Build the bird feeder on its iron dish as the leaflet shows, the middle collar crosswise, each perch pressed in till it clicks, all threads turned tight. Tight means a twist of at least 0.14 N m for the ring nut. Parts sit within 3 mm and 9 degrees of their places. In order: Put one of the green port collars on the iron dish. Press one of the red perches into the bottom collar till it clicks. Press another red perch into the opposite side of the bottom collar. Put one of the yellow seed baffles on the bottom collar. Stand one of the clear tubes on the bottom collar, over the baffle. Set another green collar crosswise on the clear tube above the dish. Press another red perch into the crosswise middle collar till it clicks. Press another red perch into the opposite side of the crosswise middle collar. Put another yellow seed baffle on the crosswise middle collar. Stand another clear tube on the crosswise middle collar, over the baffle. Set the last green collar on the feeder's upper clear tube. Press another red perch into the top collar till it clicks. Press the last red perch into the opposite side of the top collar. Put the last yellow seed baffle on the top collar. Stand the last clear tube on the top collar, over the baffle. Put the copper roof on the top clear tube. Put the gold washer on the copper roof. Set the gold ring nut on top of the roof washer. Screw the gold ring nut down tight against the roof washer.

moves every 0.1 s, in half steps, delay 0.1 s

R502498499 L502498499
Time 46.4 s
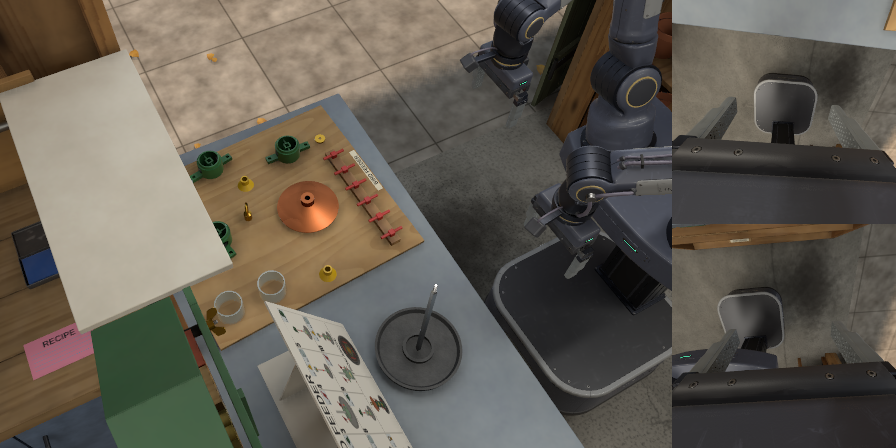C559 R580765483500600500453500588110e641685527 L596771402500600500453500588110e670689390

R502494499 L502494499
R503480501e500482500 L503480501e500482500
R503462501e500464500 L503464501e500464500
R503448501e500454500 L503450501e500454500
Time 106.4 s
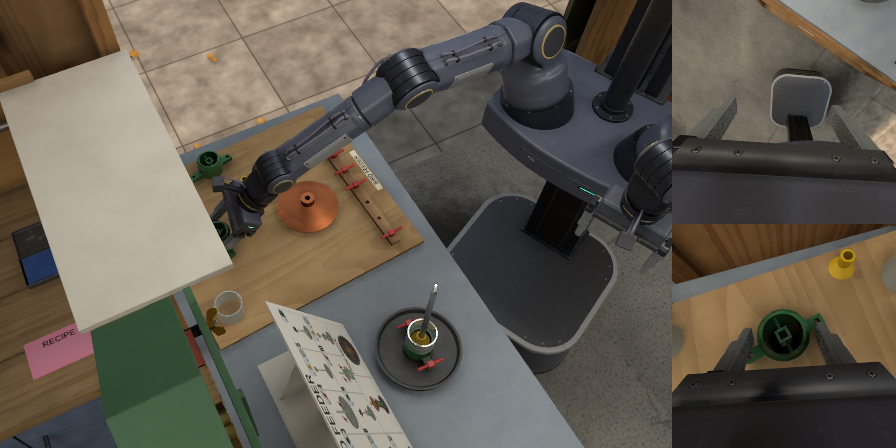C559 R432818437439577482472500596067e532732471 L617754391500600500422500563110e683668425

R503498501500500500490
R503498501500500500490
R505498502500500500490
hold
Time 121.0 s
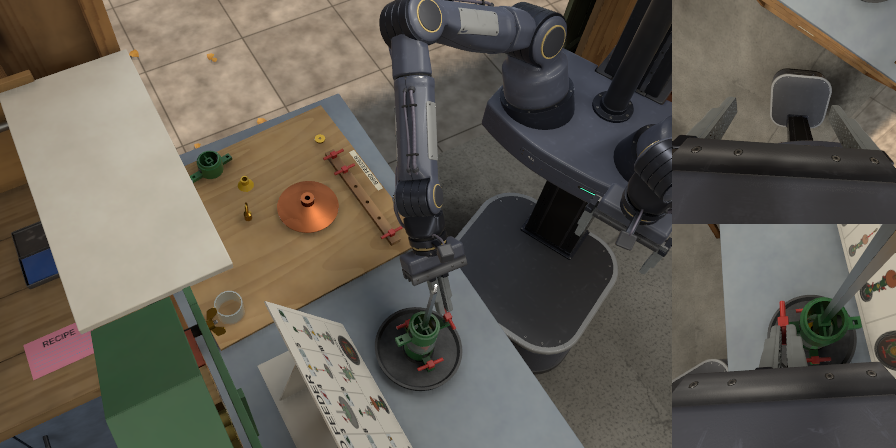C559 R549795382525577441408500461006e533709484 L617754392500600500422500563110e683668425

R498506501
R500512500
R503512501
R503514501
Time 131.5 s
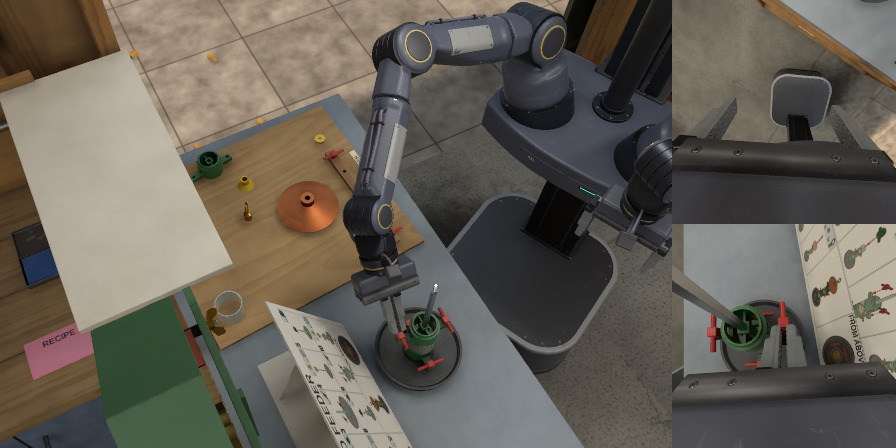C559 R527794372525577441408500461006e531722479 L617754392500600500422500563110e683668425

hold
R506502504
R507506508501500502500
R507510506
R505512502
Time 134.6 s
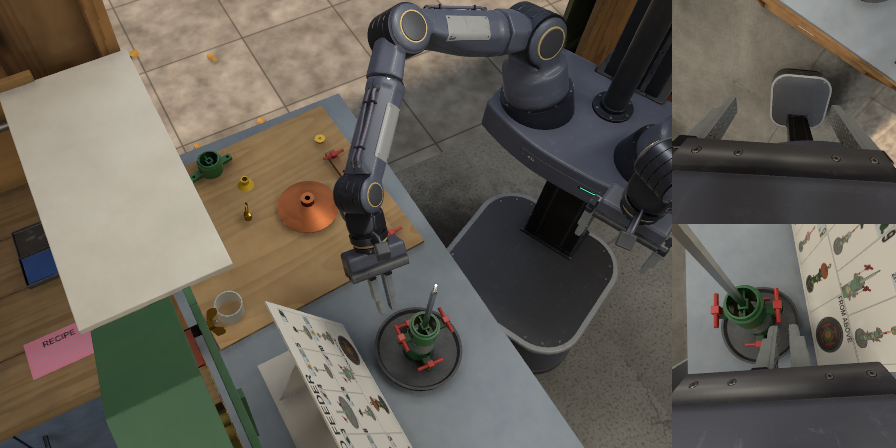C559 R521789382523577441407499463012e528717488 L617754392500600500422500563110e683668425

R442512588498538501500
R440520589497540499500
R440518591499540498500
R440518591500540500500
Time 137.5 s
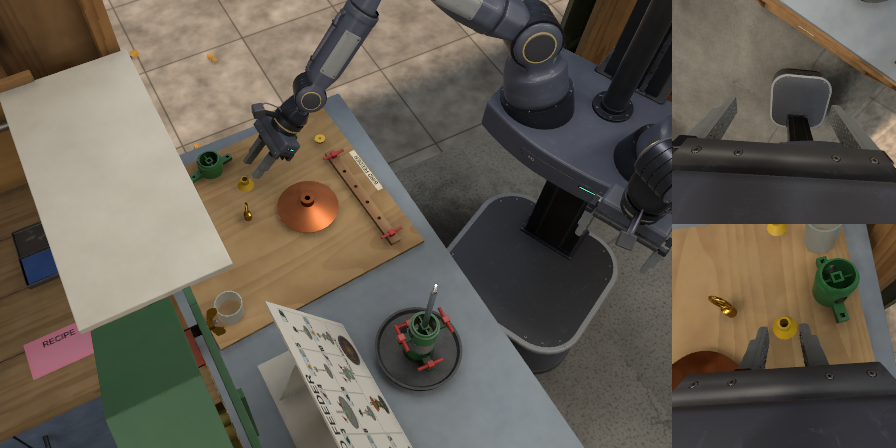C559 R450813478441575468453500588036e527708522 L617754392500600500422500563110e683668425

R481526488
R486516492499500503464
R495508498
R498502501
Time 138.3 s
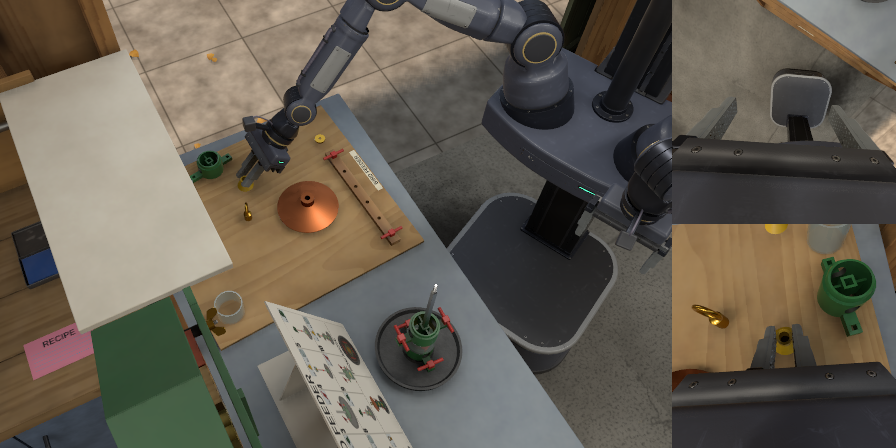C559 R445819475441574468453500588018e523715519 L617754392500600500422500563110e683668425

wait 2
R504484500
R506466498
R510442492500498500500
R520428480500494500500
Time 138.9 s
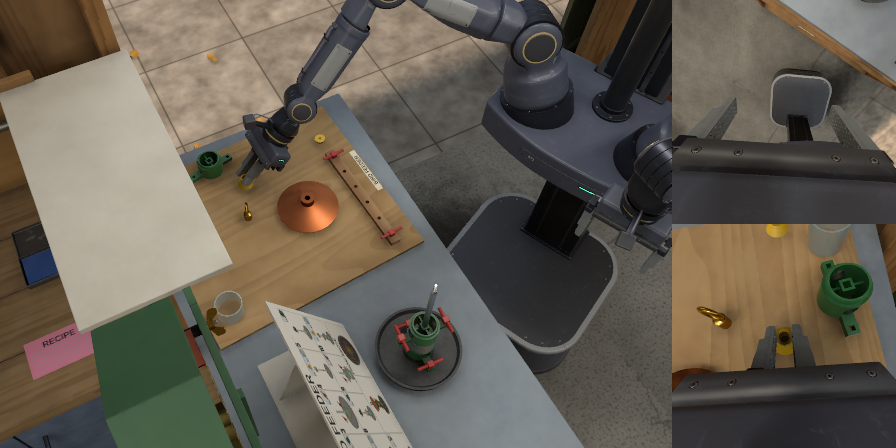C559 R445816475441574468453500588018e524713519 L616754392500600500422500563110e683668425

R538428460500488500500
R553436443500482500500
R564444431502478499500
R568444425500476500500
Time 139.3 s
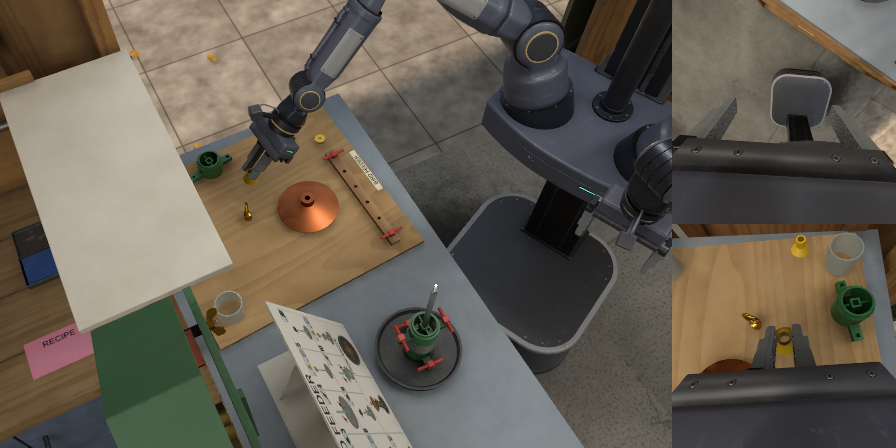C559 R452803467443574464446500584018e531701518 L617754391500600500422500563110e683668425

R572444424500474500500
R572446424500474500500
R572444424500476500500
R570446424500476500500
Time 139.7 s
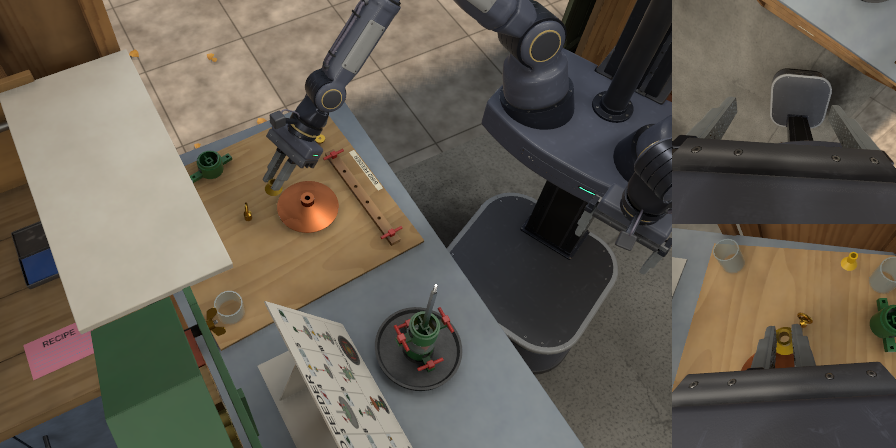C559 R466791452451574454432500573018e538692515 L617754392500600500422500563110e683668425

R572444424500476500500
R572444424500476500500
R572442424500476500500
R570446426499476498500
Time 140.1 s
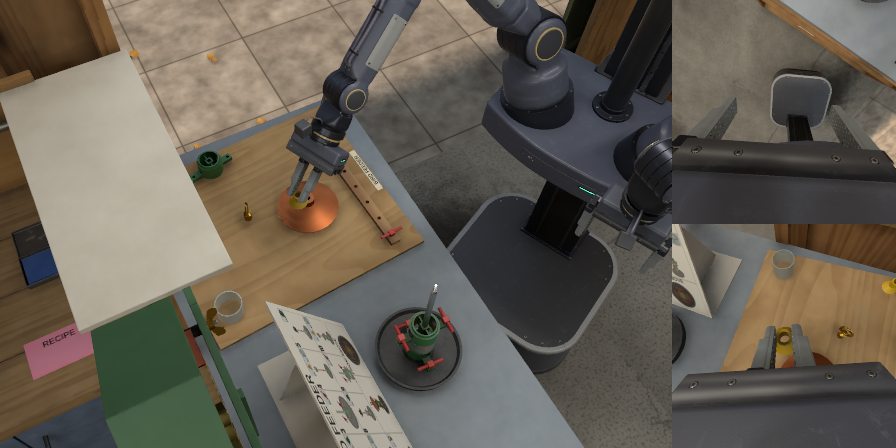C559 R480780436459574447420499560018e545685511 L617754392500600500422500563110e683668425

R574444425499474498500
R572446426500476500500
R572444426500476500500
R570446426500476500500
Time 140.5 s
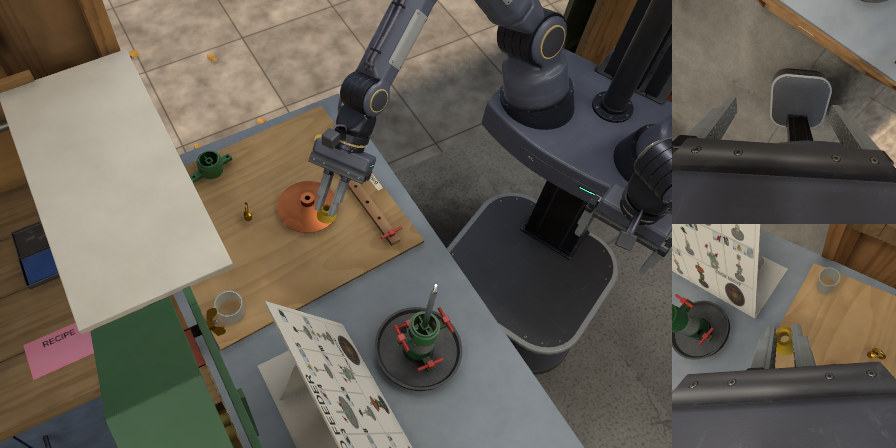C559 R495769420470574440411500545018e550681509 L616754392500600500422500563110e683668425

R572444426500474500500
R574444425500474500500
R574444425498476501500
R572446426498476501500
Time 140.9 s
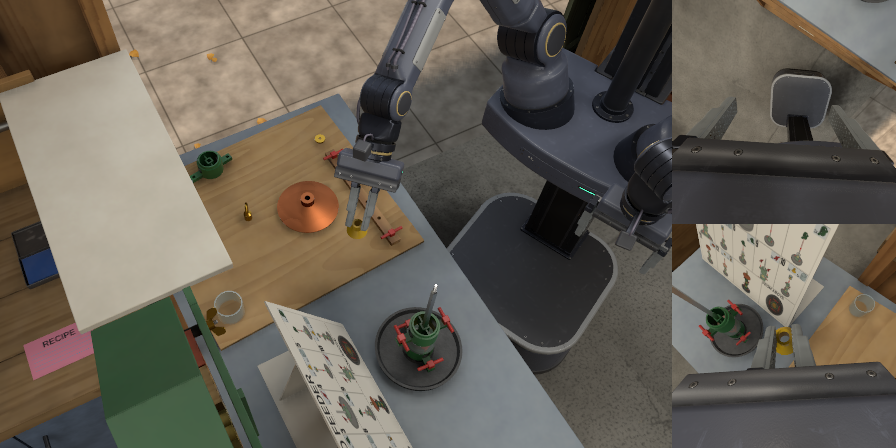C559 R509758405481575436404500529018e554679505 L617754392500600500422500563110e683668425

R571446428500476500500
R573446427500476500500
R575456427500480500500
R572468426498484501500
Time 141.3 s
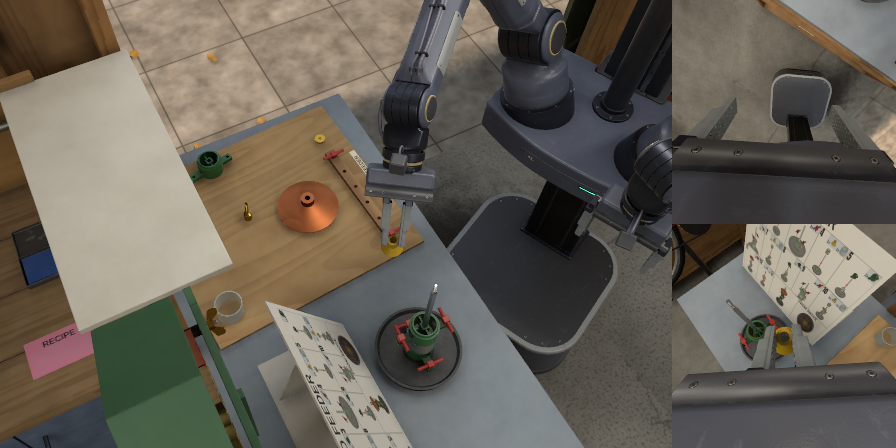C559 R524747389492574434401500512018e556679499 L617754391500600500422500563110e683668425

R564486433498488501500
R552498446
R538504464500498500500
R526504477
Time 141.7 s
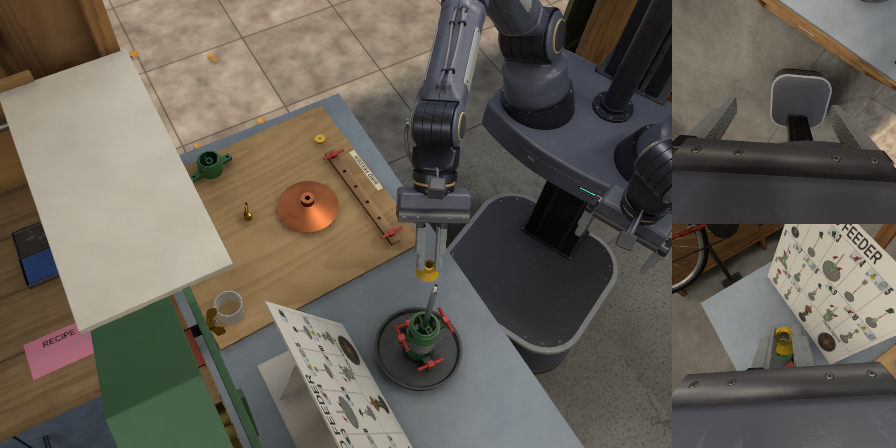C559 R536743376498574433400500503018e558681489 L617754391500600500422500563110e683668425

hold
R507500497
hold
hold
R501508502
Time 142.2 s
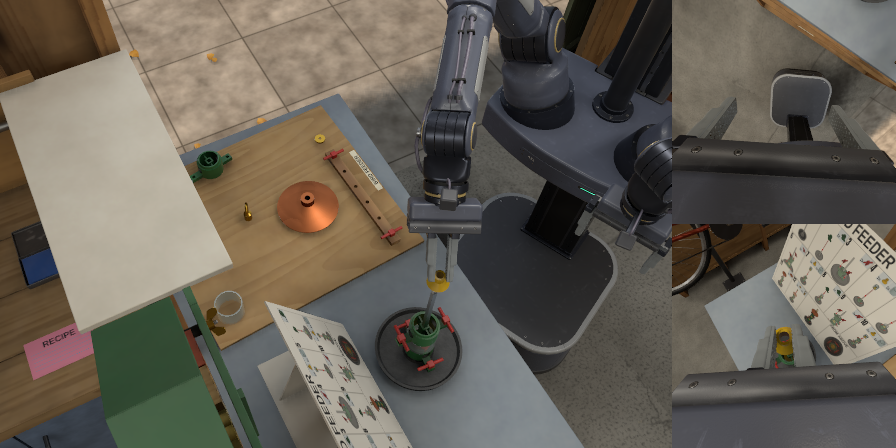C559 R540744373498574433400500503018e559681486 L617754392500600500422500563110e683668425

R501518502
R501528502499500498500
R503528501
R503530501
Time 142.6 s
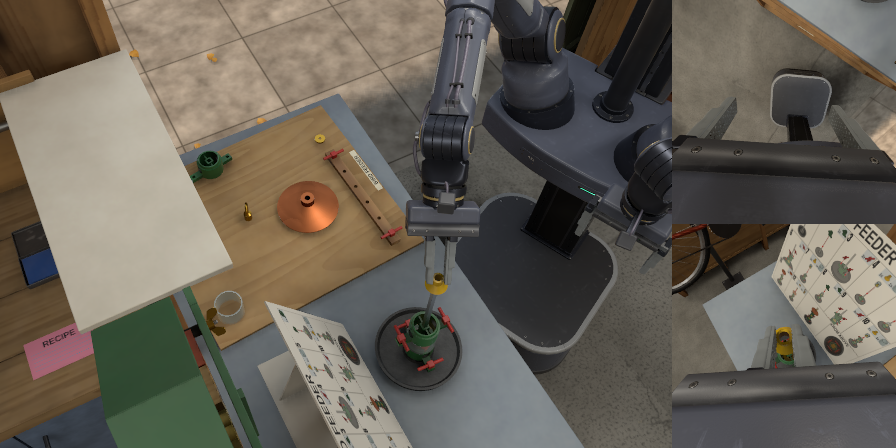C559 R539747373498574433400500503018e558682486 L617754391500600500422500563110e683668425

R504530500
R503530501
R503534501
R503544501
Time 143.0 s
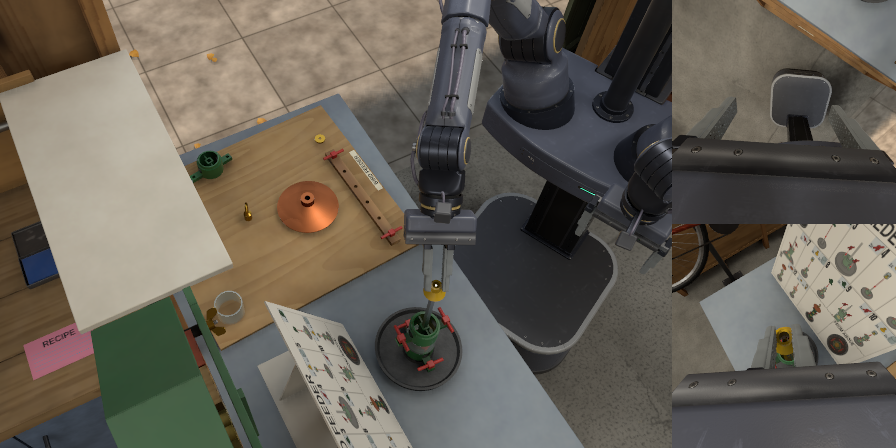C559 R539754373499574433400501503018e557683485 L617754391500600500422500563110e683668425

R504558500
R504566500
R503574501
R503574501
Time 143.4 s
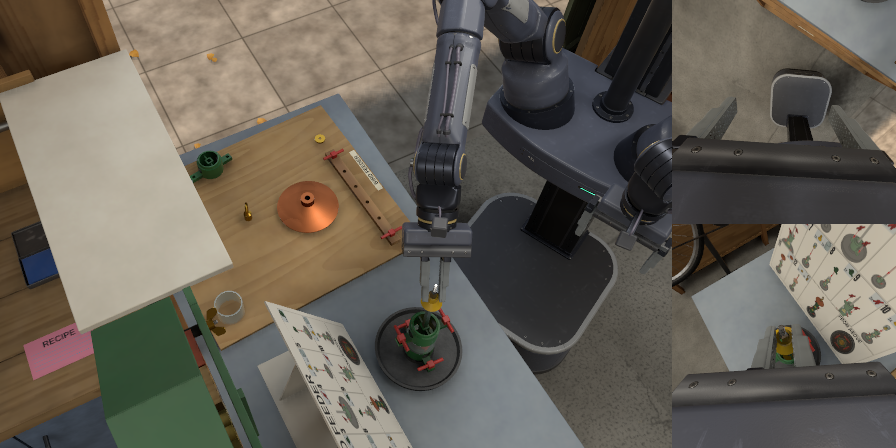C559 R539765373499574433400501503018e554687482 L617754391500600500422500563110e683668425

R503574501
R503566501
R503560501
R503546501
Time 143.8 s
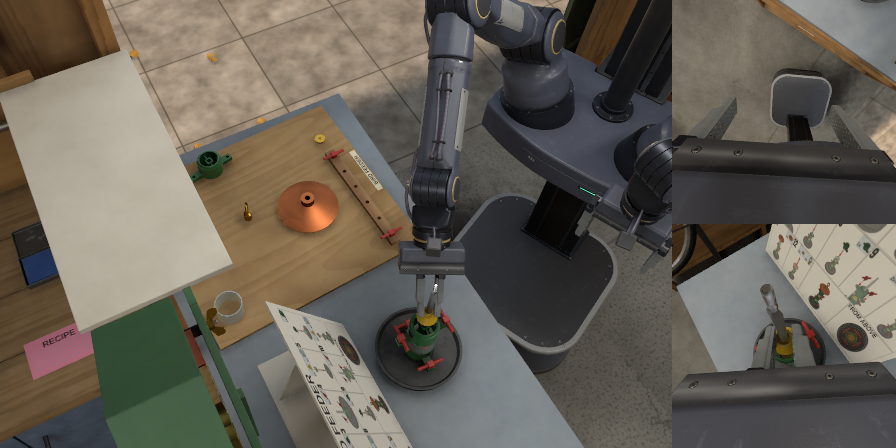C559 R539780373499574433400501503018e550693477 L617754391500600500422500563110e683668425

R503532501
R503520501
R503516501501500502514
R502508499
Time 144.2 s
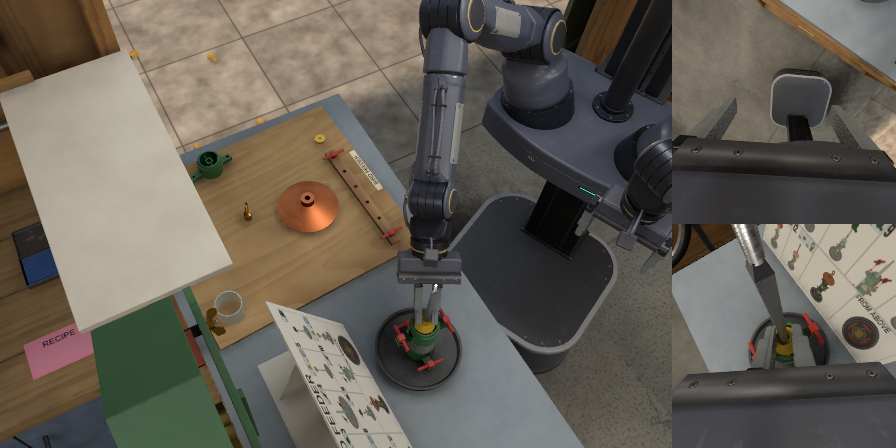C559 R539788373499574433400501503018e549697475 L617754392500600500422500563110e683668425

hold
hold
hold
R504498500
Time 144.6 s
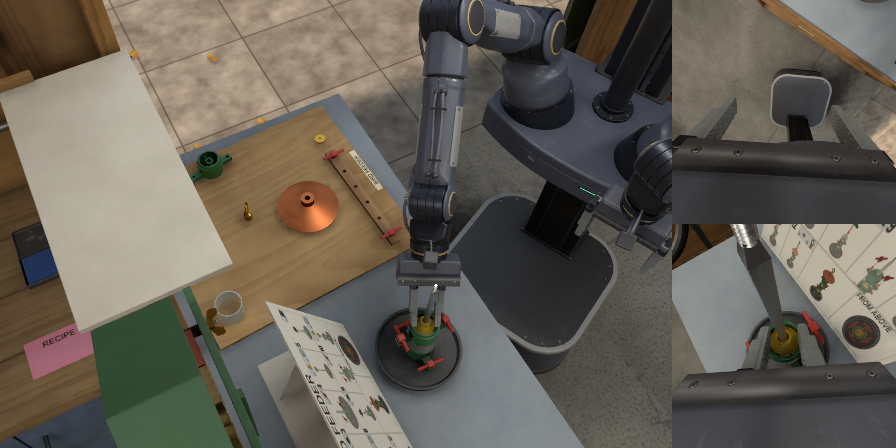C559 R539790373498574433400500503032e549698474 L617754391500600500422500563110e683668425

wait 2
R504494511
R505488526
R505478547
R508472567
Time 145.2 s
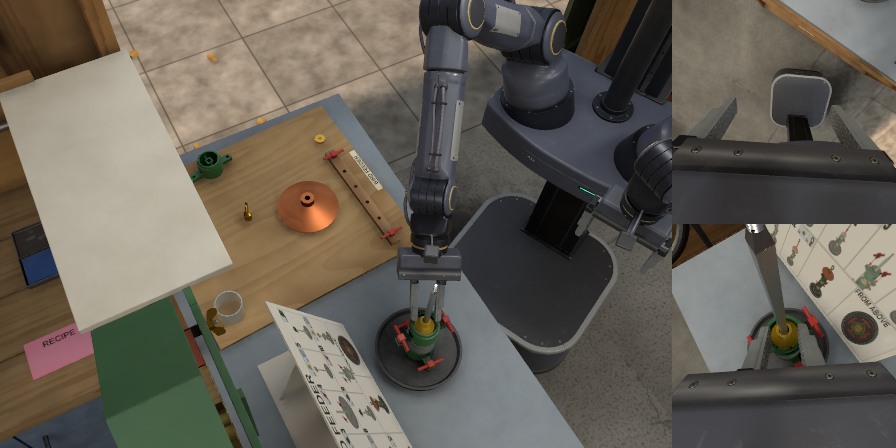C559 R539788376498574433400500503032e549696476 L617754391500600500422500563110e683668425

R517474584
R527480594
R537490593
R543496584
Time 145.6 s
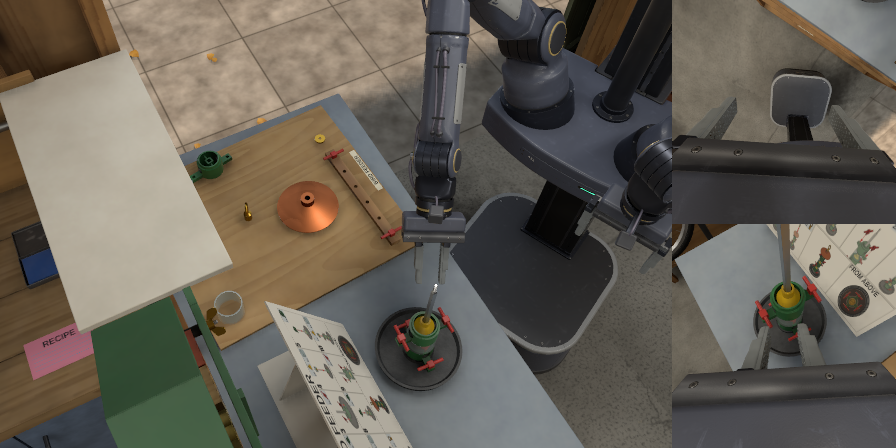C559 R543783394498574433400500503032e549687489 L617754392500600500422500563110e683668425

R540500571
R533500558
R524500540
R516500524
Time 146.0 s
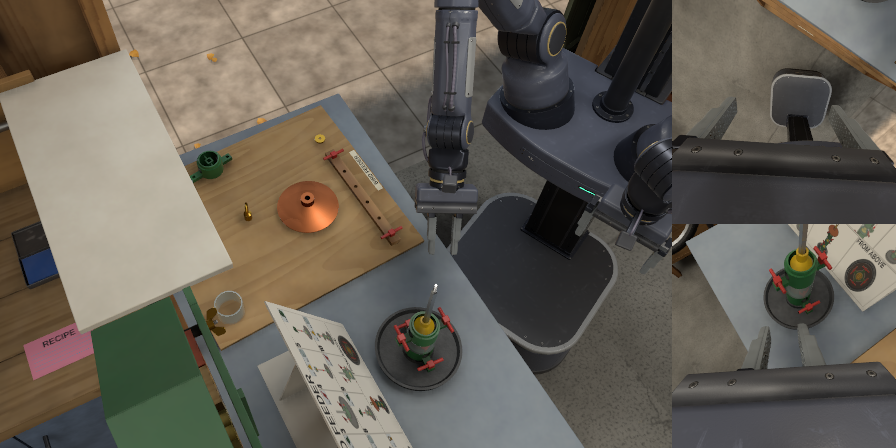C559 R550784408498574433400500503032e552681499 L617754392500600500422500563110e683668425

R508500510
hold
R503498501
hold
B501499501
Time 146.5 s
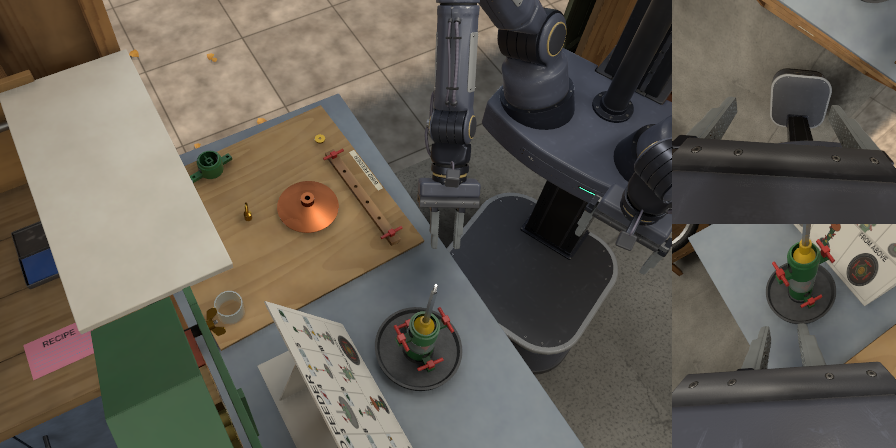C559 R551784410498574433400500503032e553680501 L617754391500600500422500563110e683668425

B509497511
B521493527
B531489540
B533489542
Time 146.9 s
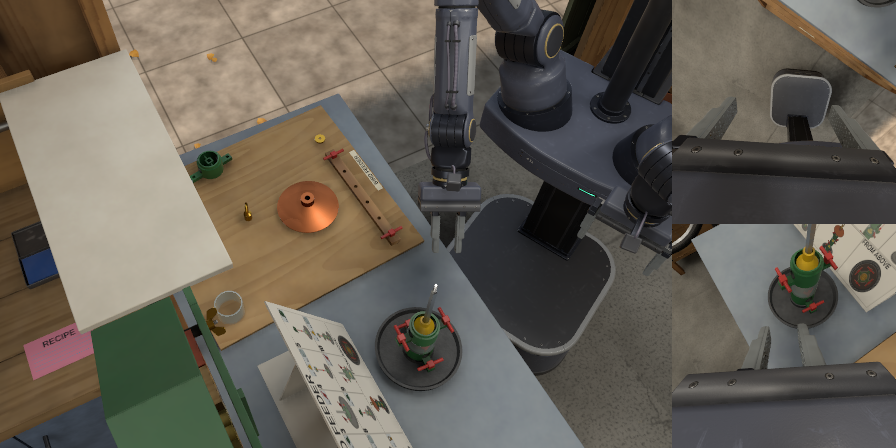C559 R551783405500574433400500500032e549680495 L618754389500600500420500560110e682668423

B524492530
hold
hold
hold
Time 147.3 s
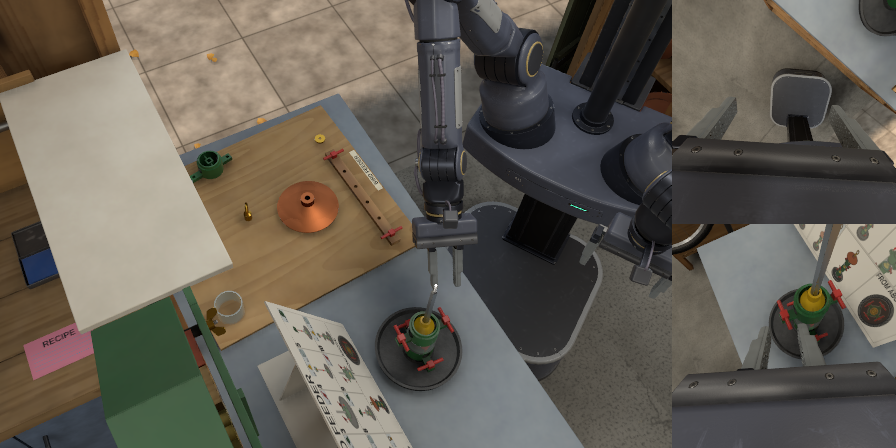C559 R549784390507574434400501491032e541680481 L617755379500600501415500553110e679668421

hold
hold
hold
hold
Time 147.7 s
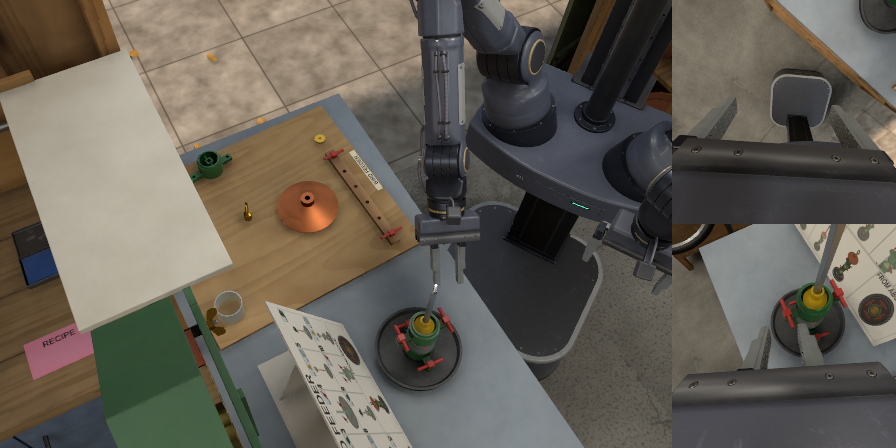C559 R550784391506574433400500491032e541681481 L618754380500600500415500553110e679668421

hold
hold
hold
R488502502500504500540
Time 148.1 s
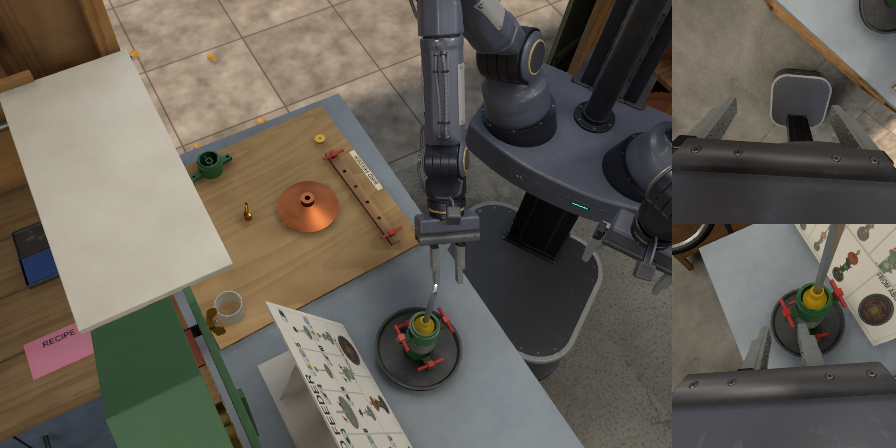C559 R550784391506574433400500491032e541681481 L618754380500600500415500553110e679668421

R470506505500508500540
R443510509500516500540
R421516511500522500540
R402520512500528500532
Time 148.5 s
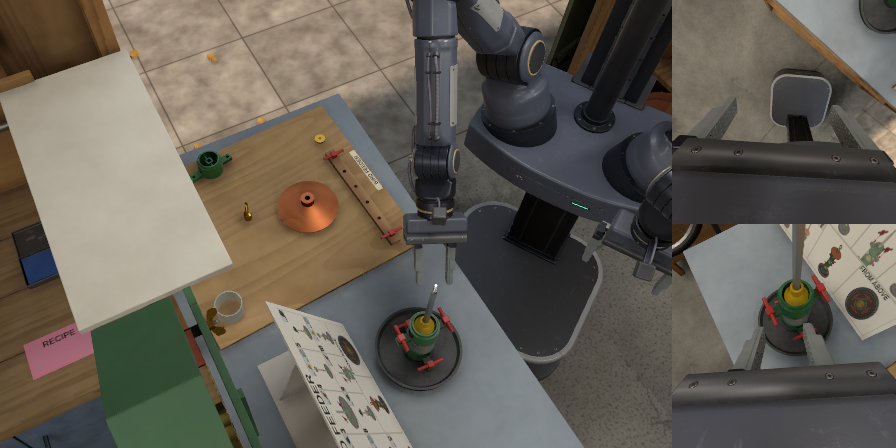C559 R542785392501574433400500499052e540681481 L618754380500600500415500553110e679668421

R392522513502530499500
R388522515503532501500
R388522515503532501500
R392522513500532500500
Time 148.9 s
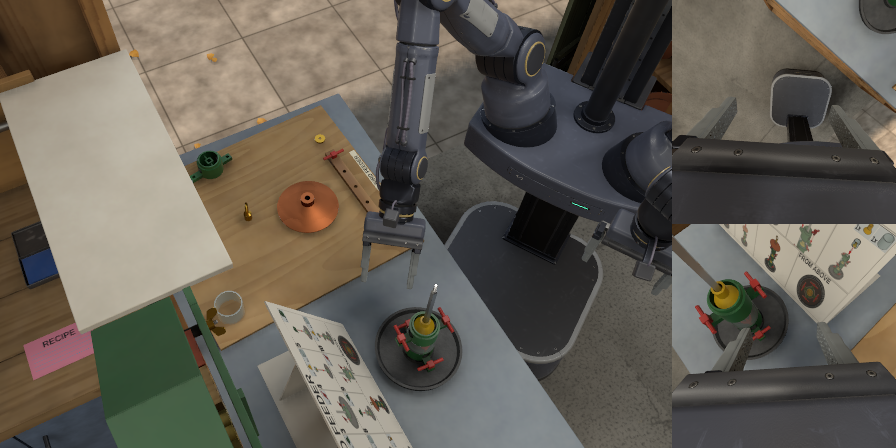C559 R519790394487575435402500520077e536685481 L618754380500600500415500553110e679668421

R388522515500532500500
R391522516501530502500
R392522515501530502500
R392522515502532499500
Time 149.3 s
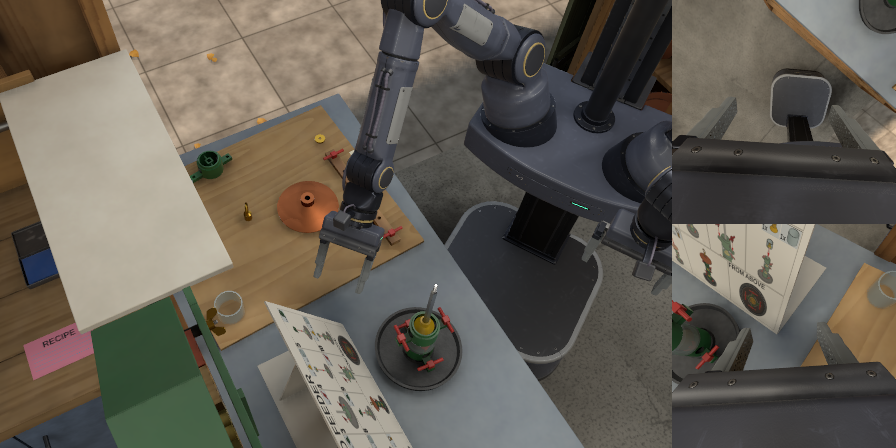C559 R496795397473575440409500542077e532689478 L618754380500600500415500553110e679668421

R391522516502532499500
R392520515500530500500
R393520517500532500500
R393520517501532502500
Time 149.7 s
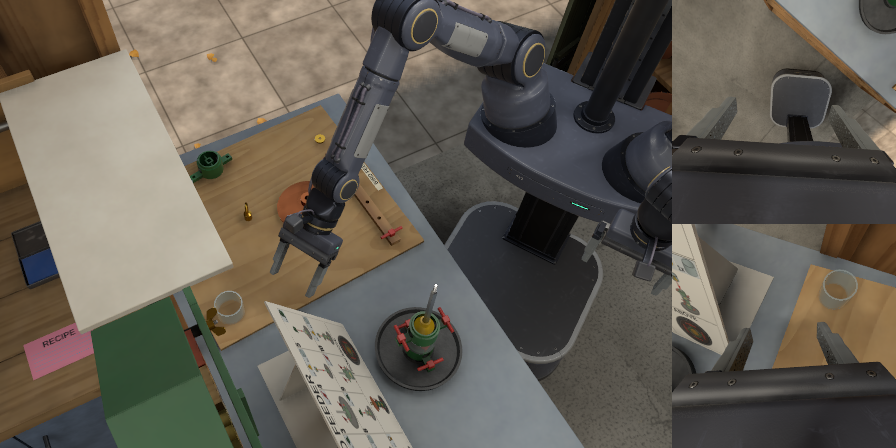C559 R473800399461576448421501561077e528696472 L618754380500600500415500553110e679668421

R404520513503528501500
R421522506500522500500
R440524499500516500500
R463522497
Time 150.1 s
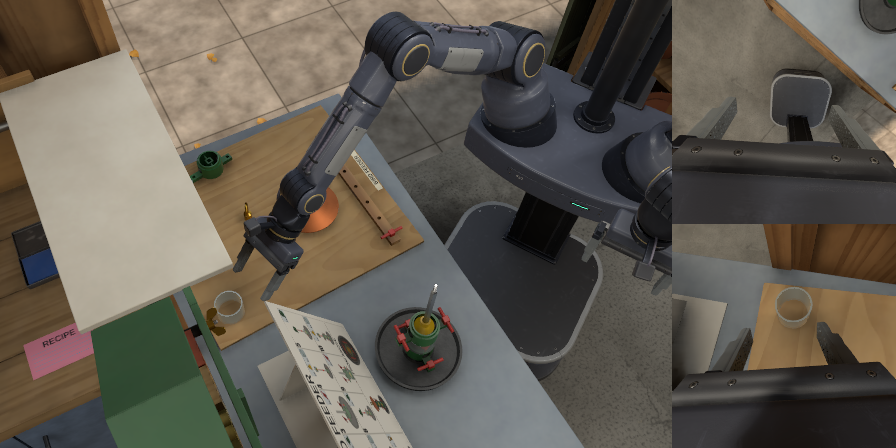C559 R454805401452577457433501574077e526705465 L618754380500600500415500553110e679668421

R481516494
R492508497
hold
hold
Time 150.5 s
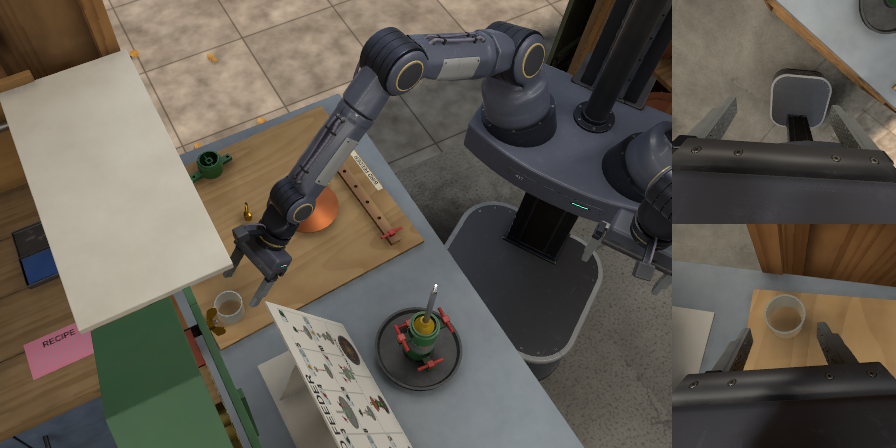C559 R449809400451577458435500576077e524711462 L618754380500600500415500553110e679668421

hold
R497506499
R492516495500502500500
R483528489
R479532484
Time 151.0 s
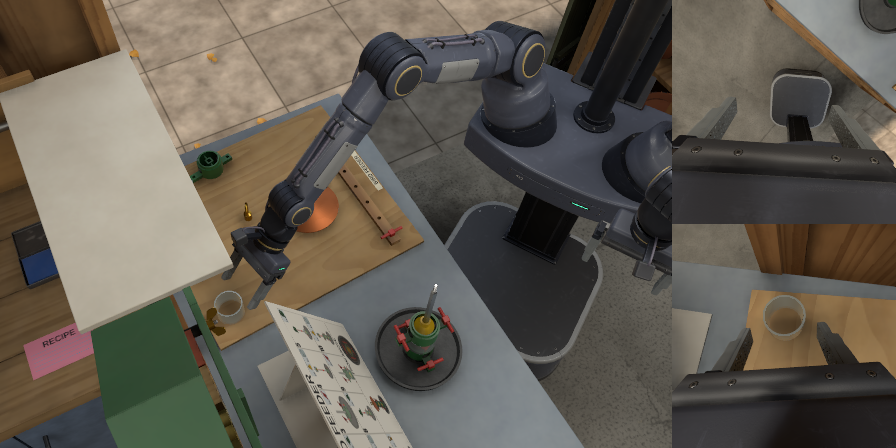C559 R448811399451577459435500576077e523713461 L618754380500600500415500553110e679668421

R479534484
R481530484
R487524488
R491514493498500501460
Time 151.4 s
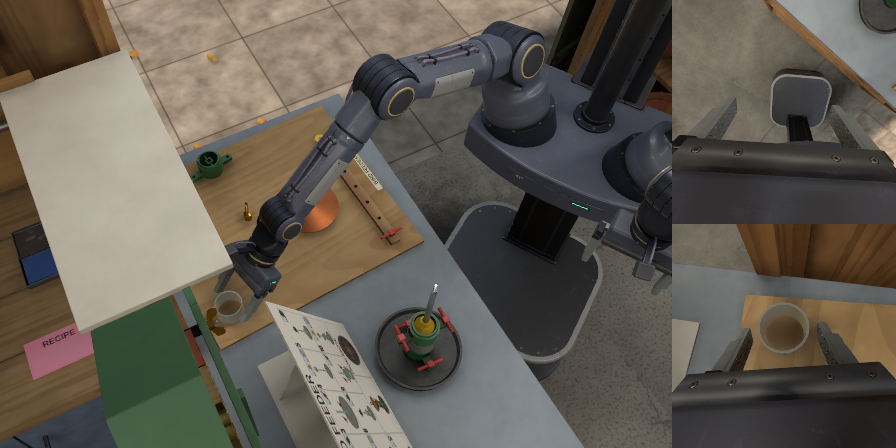C559 R443818396451577459435500576077e521723458 L618754380500600500415500553110e679668421

R495506498498500501460
R499502498501500502460
R502498499501500502460
R502498499500500500460
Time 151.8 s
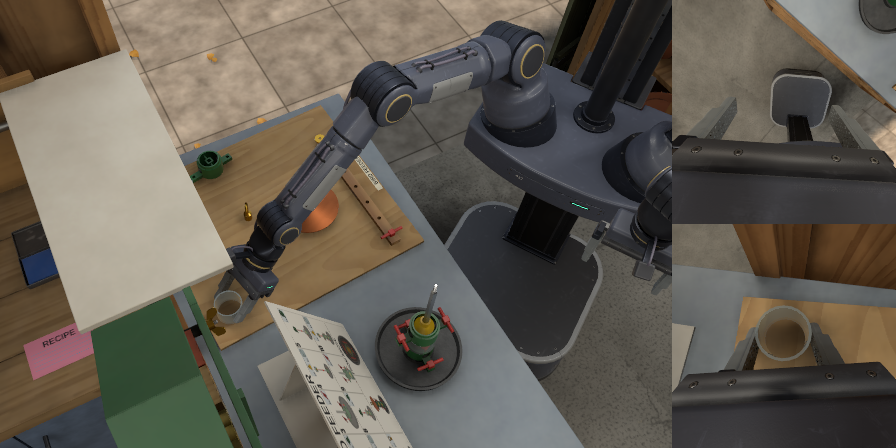C559 R442820395451577459435500576057e520727457 L618754380500600500415500553110e679668421

R501498502500500500490
R501498502500500500490
R503498501500500500490
hold
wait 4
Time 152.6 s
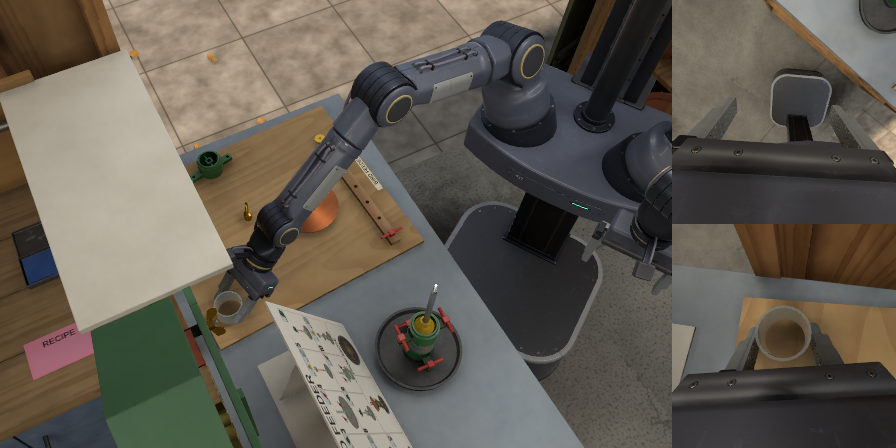C559 R442820395451577458435500576057e520727457 L618754380500600500415500553110e679668421

R503484501
R503464501
R510436498500496500500
R522414496500492500500
R541404491500486500500
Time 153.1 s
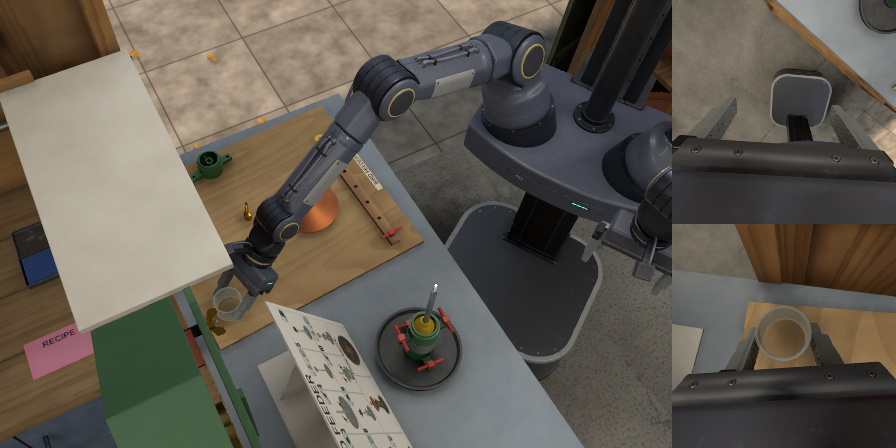C559 R443814394451577458435500576057e521722458 L618754380500600500415500553110e679668421

R559402486500480500500
R571404484500474500500
R575406482500472500500
R578410481500472500500
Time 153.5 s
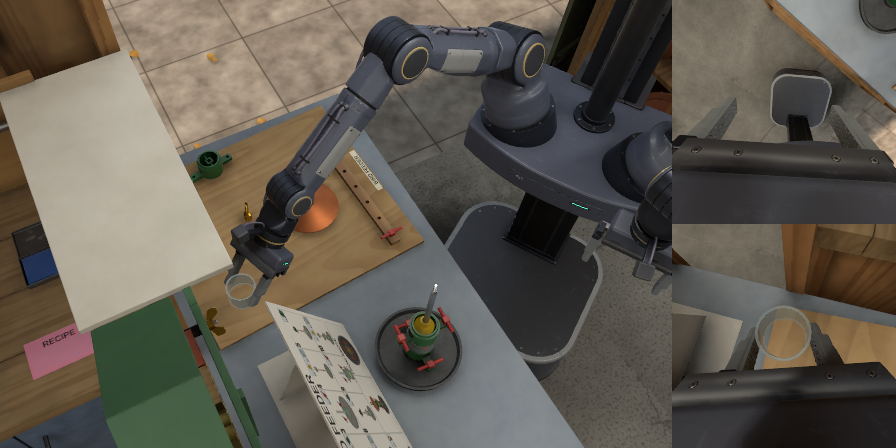C559 R453794392457576452425500566057e526705465 L618754380500600500415500553110e679668421

R582414480500470500500
R587420480500468500500
R590424479500468500500
R597428478499466498500
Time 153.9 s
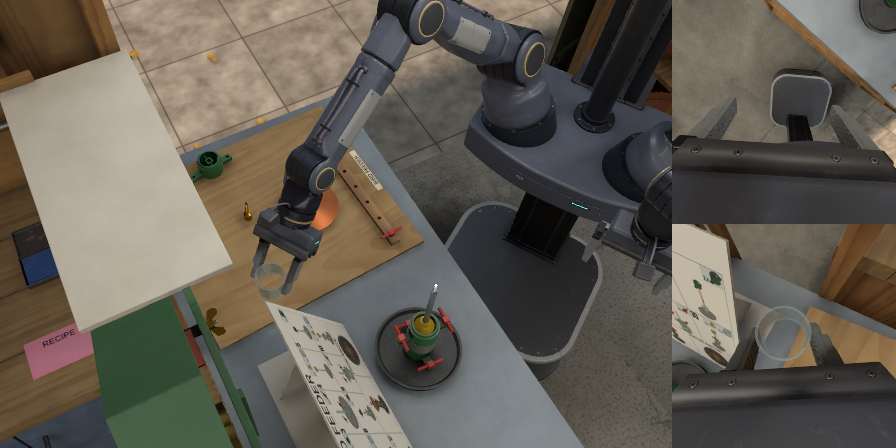C559 R470777388468576444413499549057e531692474 L618754380500600500415500553110e679668421

R597432478501464497500
R600434477500464500500
R600438477500464500500
R603440478500464500500
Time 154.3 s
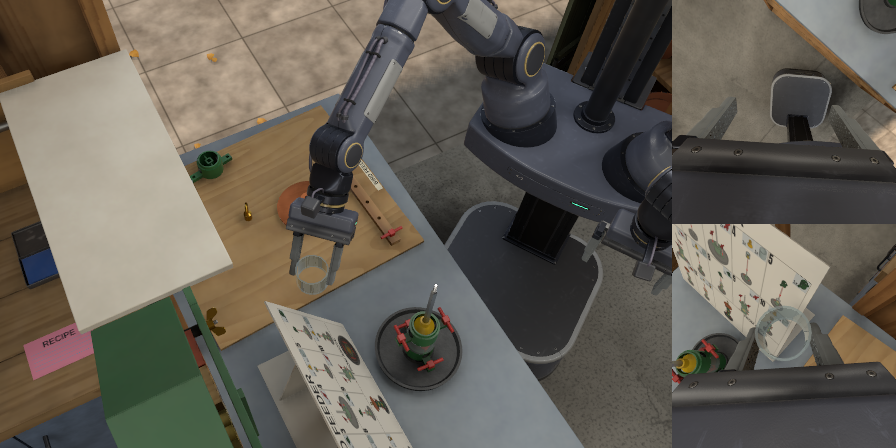C559 R490762383483577438404500526057e536684481 L618754380500600500415500553110e679668421

R601440479499462498500
R603440478499462498500
R604440480500464500500
R605454479500470500500
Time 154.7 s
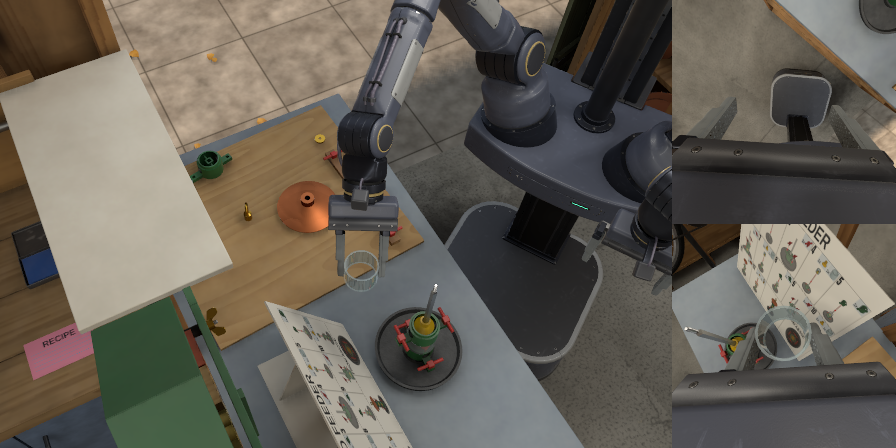C559 R511750379500576435400500500057e539680485 L618754380500600500415500553110e679668421

R604470480500478500500
R594488482500486500500
R575500484
R552506491
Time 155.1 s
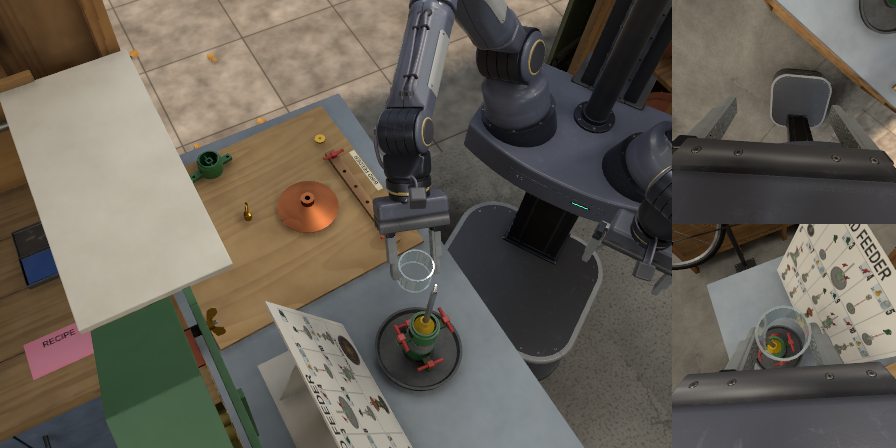C559 R532743374511577437401500483057e544678485 L618754380500600500415500553110e679668421

R535506495
R516502498
hold
R501498502
